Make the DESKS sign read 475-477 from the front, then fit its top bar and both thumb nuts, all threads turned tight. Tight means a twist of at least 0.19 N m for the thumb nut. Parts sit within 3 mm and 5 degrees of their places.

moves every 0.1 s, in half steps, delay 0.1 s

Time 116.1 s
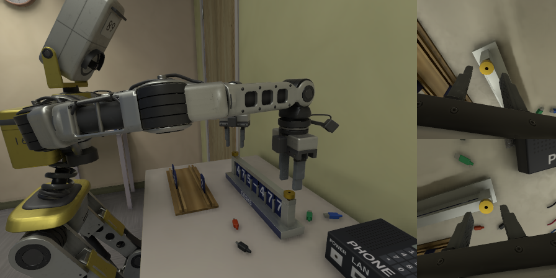C514 R547564369500600500520500402046e481510341 L524564451500600500593500463046e457508479

R500538500 L500536500
R500524500 L502522501
R500510500 L500510500
hold
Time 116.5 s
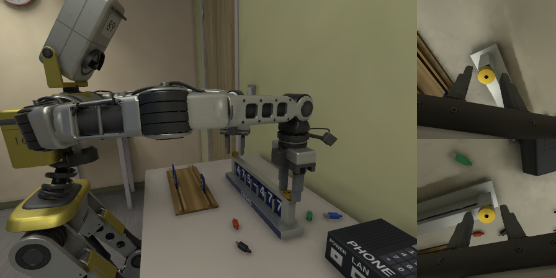C514 R547571369500600500520500402046e481512341 L524571451500600500593500463046e457512479

L500500500
R500500500500500500460 L500500500500500500460
R500500500500500500460 L500500500500500500460
R500500500500500500460 L500500500500500500460
L500500500500500500490
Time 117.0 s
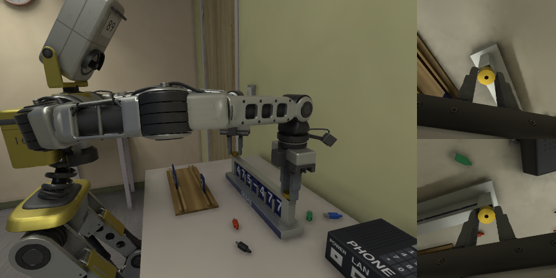C514 R547571369500600500520500402027e481513340 L524571451500600500593500463027e457512479

L500500500500500500490
L500500500500500500490
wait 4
R500500500500514500500 L500500500498514499500
R500500500500530500500 L500500500498528499500
R500500500500536500500 L500500500500536500500
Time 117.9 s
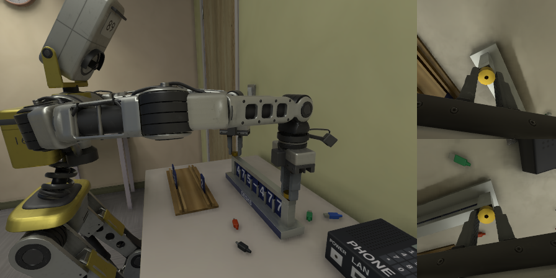C514 R547571369500600500514500401027e481513340 L524571451500600500590500457027e457512480

R500500500500534500500 L500500500500534500500
R500500500500520500500 L500500500500522500500
L500500500
R500500500500504500500
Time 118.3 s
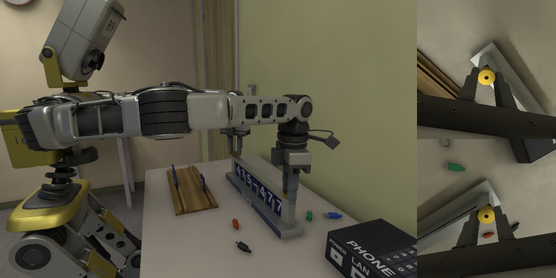C514 R547571369500600500496500400026e481512340 L524571451500600500581500442026e457513480

hold
hold
R500500500500522500500
R500500500500540500500
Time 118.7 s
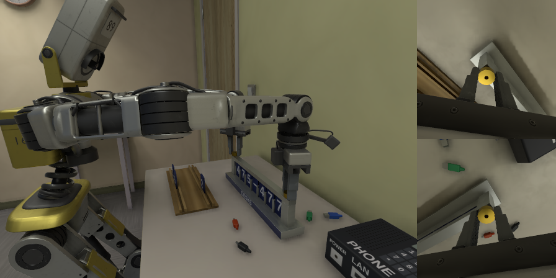C514 R547571369500600500493500400026e481512340 L524571451500600500581500441026e457513480

R500500500500548500500
R500500500500546500500
R500500500500530500500
hold
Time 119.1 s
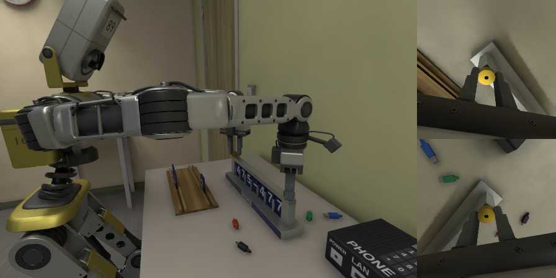C514 R547571369500600500462500407027e481512340 L524571451500600500581500441026e457513480

hold
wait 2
R500500500500500500520 L500500500500502500520
hold
hold
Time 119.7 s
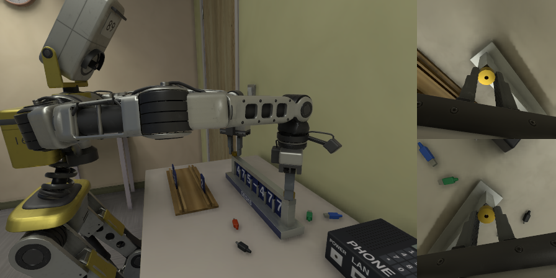C514 R547571369500600500461500408038e481512340 L524571451500600500581500441037e457513480

hold
R500492500 L500490500
R500480500 L500470500
R501456498500500500507 L494440501500508500517
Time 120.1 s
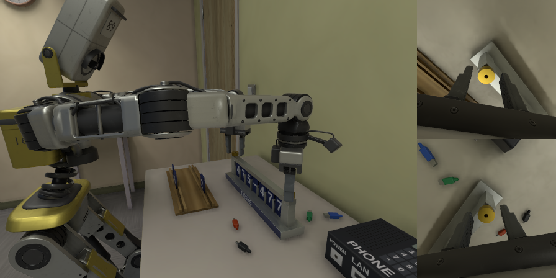C514 R547570369500600500461500408047e481512340 L524570451500600500580500440046e457512480

R501430498 L482412501500524500500
R502418494500500500538 L466408502500544500536
R502420487 L450430502500562500500
R503438482500500500527 L450456502500560500517
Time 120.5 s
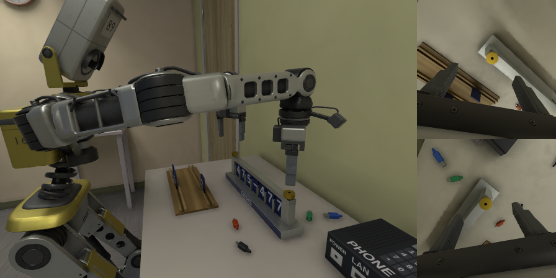C514 R547556368500600500461500408092e480507341 L518553451500600500564499423099e455503484

R504460485 L466474502500544500500
R503480492 L483488499502524501500
R502492497 L493496500500510503500
hold
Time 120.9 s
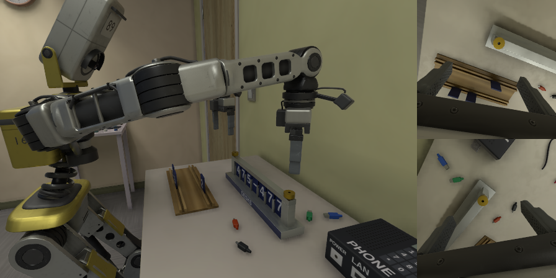C514 R548548366500600500461500408110e480503343 L512548452500600500540500408110e452499492

hold
L500502500
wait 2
L500502500
hold
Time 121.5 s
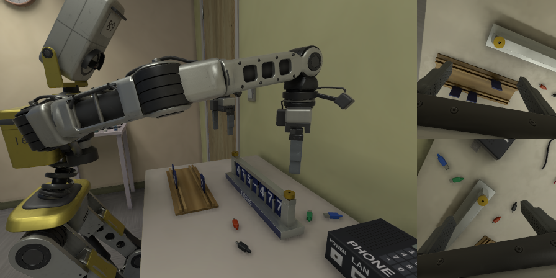C514 R548548366500600500461500408110e480503343 L512548452500600500540500408110e452499492

hold
hold
hold
hold
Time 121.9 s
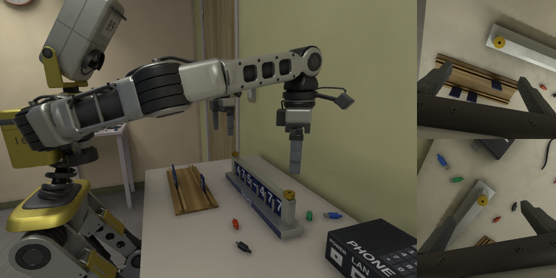C514 R548548366500600500461500408110e480503343 L512548452500600500540500408110e452499492

hold
hold
hold
hold
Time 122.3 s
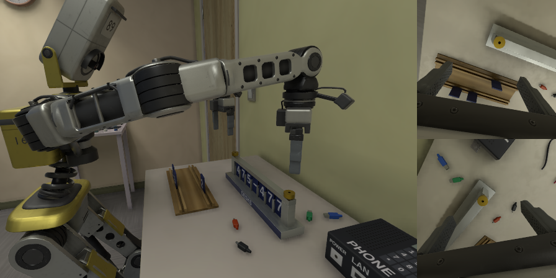C514 R548548366500600500461500408110e480503343 L512548452500600500540500408110e452499492

done
